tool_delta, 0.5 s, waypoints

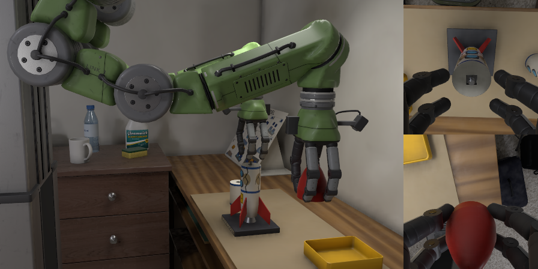R 202 225 715, 0 100 0, 7 0 -100, 34, tips 19 -25 146, 18 26 146, -18 26 146, -18 -25 146. L 139 243 1110, 0 100 0, -22 0 97, 47, tips 18 33 146, 18 -31 146, -18 -31 146, -18 31 146. Base. Camera 1248, 0 17 99, 100 0 0

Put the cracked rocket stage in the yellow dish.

R500500500500500500486t499516495i500478492m500477492r500521493 L500501542500500499507t500503501i500496500m500496500r500504501 B500500500
